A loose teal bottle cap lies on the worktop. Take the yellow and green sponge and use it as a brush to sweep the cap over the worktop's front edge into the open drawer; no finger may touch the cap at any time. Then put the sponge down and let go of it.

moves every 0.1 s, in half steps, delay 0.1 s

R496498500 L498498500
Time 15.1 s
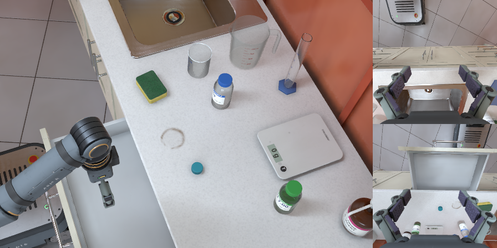C560 R465776366500600500463500593106e399756334 L398800561500600500463500593106e320719554

R496496500 L498496500
R496488500e500488500 L498488500e502488500
R496476500e500478500 L496476500e502476500
R496460500e502464500 L496460500e500462502
R498446500e498442500 L496448500e502448500
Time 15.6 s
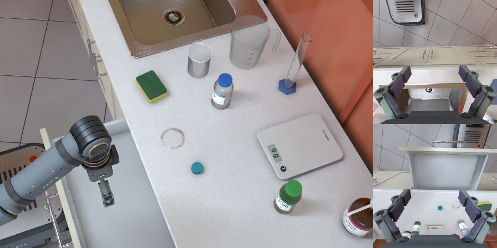C560 R465774366500600500463500593106e399753334 L398797561500600500463500593106e320716554

R498432498e492420503 L496434500e502438496
R498424498e487402506 L498426500e501430494
R496424500e487404506 L498424500e501430492
R496430500e494422503 L498432500e502434496
R496436500e498434500 L498436500e502436498
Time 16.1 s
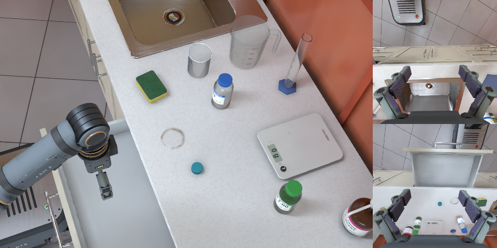C560 R465760366500600500463500593106e397737335 L398783561500600500463500593106e320704553

R498438500e500438500 L498438500e502438500
R498438500e500436500 L498436500e502438500
R498436500e498432502 L496436500e502436500
R496434500e498432502 L496436500e502436500
R496434500e498432500 L496436500e502436500
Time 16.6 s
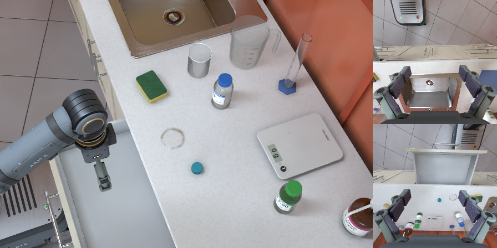C560 R465748366500600500463500593106e397725335 L398771561500600500463500593106e320693553

R496436500e500436500 L496436500e502436500
R496438500e500438500 L498438500e502436500
R498440498e502442500 L498440500e502438500
R498438498e500440500 L498440500e502438500
R496436498e500436500 L496438500e502438500
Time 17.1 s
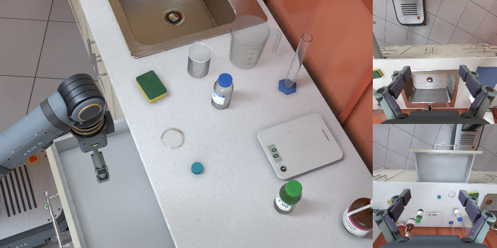C560 R465737366500600500463500593106e398714335 L398760561500600500463500593106e320681553

R496436500e500438500 L496438500e502438500
R496438500e502440500 L496438500e502438500
R496444500e506454497 L496442500e504440502
R496452500e514476496 L498452500e505446505
R496466500e514486496 L498466500e505460505
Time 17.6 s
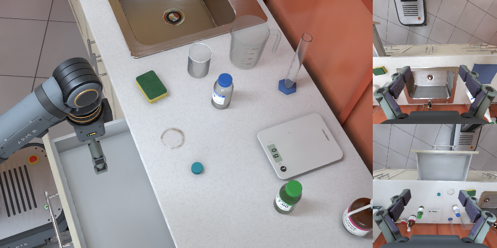C560 R465726366500600500463500593106e398704334 L398750561500600500463500593106e320670553

hold
hold
hold
hold
hold
R498500500
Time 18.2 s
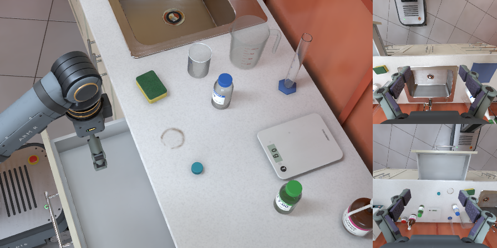C560 R465725366500600500463500593106e400704334 L398748561500600500463500593106e320667554

R504508502502504498500
R513522509504510498500
R526540515505518495500
R539560526507526495500
R553580536511534493500
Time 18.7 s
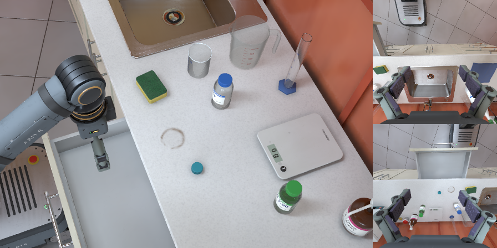C560 R469731369502600503471498596106e402708334 L398748561500600500463500593106e320667554

R560598547515542492500e535572510
R567616561519550492500e540600515
R571632574525558491500e543614523
R573646590529566493500e539632528
R569656605533572492500
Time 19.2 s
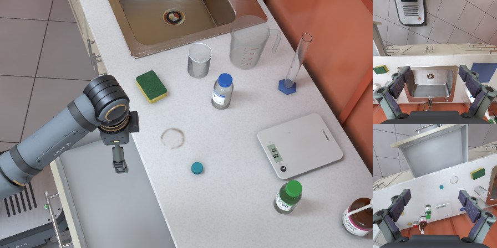C560 R481751379508599513501487599106e409725337 L398748561500600500463500593106e320667554

R563664622538578496500
R554666635544584499500
R541666648549590502500
R530660656553594506500
R517652663557596509500
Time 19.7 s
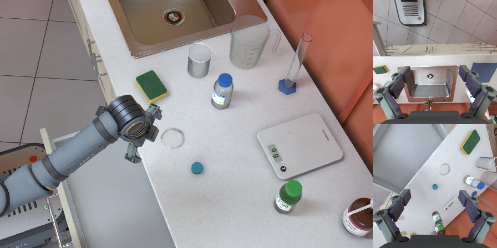C560 R492786406521592533555461574106e412755349 L398748561500600500463500593106e320667554

R503638665562596515500
R491624666565596519500
R483608661567596522500
R476590654567594524500
R469574645568590526500
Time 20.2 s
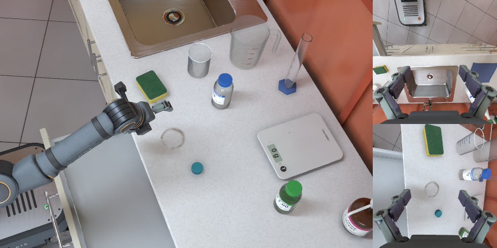C560 R491807433534580550587453516106e401781369 L398748561500600500463500593106e320667554

R465558633566586529500
R466544621564580529500
R466530605560572527500
R468520590555564526500
R471512576549558522500
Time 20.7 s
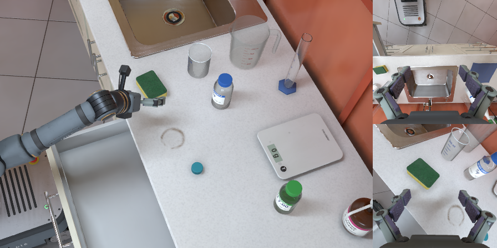C560 R485816457550565558585478451106e385793390 L398748562500600500463500593106e320667554

R475508561543550521500
R480502549536540518500
R484500534528530513500
R489498523521520510500
R491500511513512505500
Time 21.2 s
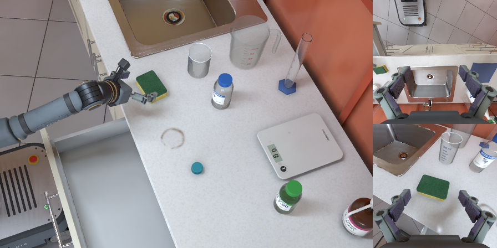C560 R482817466557558558572497431106e375795402 L397748562500600500463500593106e320667554

R496498504
hold
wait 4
R498496496
hold
hold
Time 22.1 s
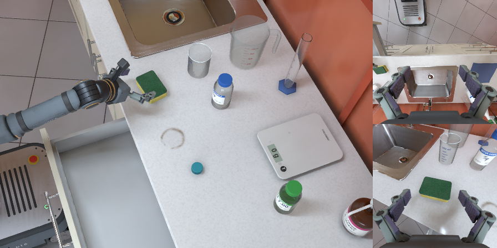C560 R482817466558557558571500429106e374795403 L398748562500600500463500593106e320667554

R498498496
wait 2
R506510503
R513522511
R522534520500502500500
R529542525
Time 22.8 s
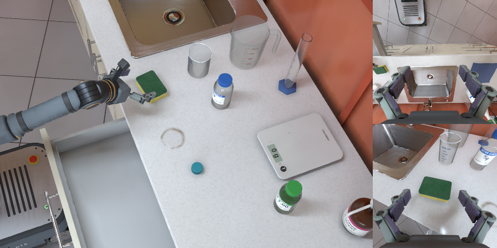C560 R483819468558557558571500429106e375795404 L397748562500600500463500593106e320667554

R531548527
R534548528
R529546525
R527540523500502500500
R518528514
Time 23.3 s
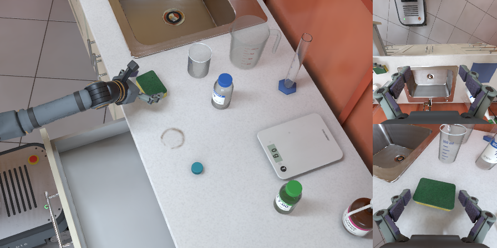C560 R489828473559557557570500429106e381794409 L398748562500600500463500593106e320667554

hold
hold
R500500498500500500472
hold
hold
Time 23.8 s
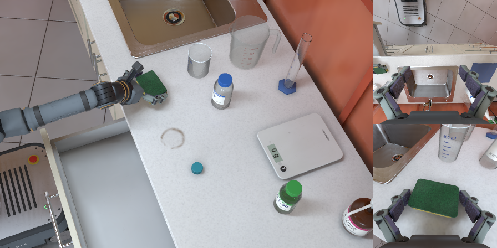C560 R491830474559557557570500428106e382794410 L398748562500600500463500593106e320667554

hold
hold
R498500498
hold
hold
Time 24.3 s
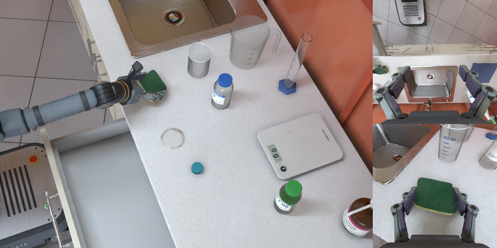C560 R491830474559557557570500428080e382794410 L397748562500600500463500593106e320667554

R503482494
R509460487500502500500
R521432471
R533414456502504500500
R552420431502506500500
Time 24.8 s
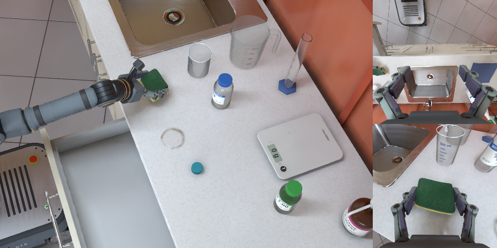C560 R493823471559557556569500428079e384794408 L398748562500600500463500593106e320667554

R568438411502508498500
R586462393502510498500
R595480380502512498500
R600490374502512498500
R600494370502512498500
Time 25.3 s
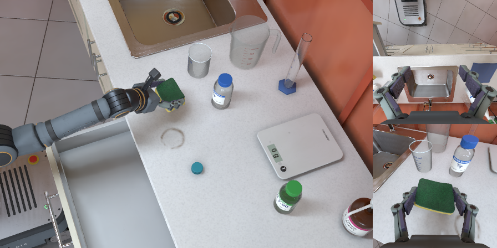C560 R508815453563556554565500424079e397790393 L398748562500600500463500593106e320667554

R600494370500512498500
R600496370500514498500
R598500374500514498500
R594506376502514496500
R589514385
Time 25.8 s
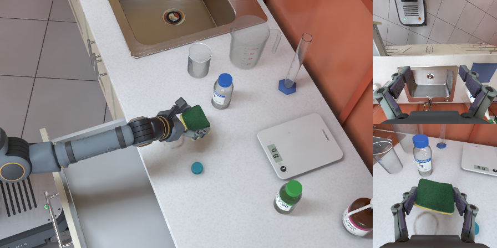C560 R527815429567555549559501419079e410782382 L398748561500600500463500593106e320668554

R582524392500510498500
R568528409
R552528427500506498500
R531520454
R515512476
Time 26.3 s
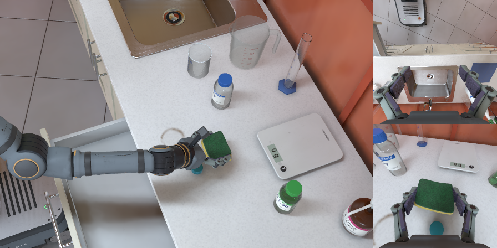C560 R540820413570554547555501417079e420774382 L398748561500600500463500593106e320668554

R503504492498502500500
R500500498
hold
hold
R498516496
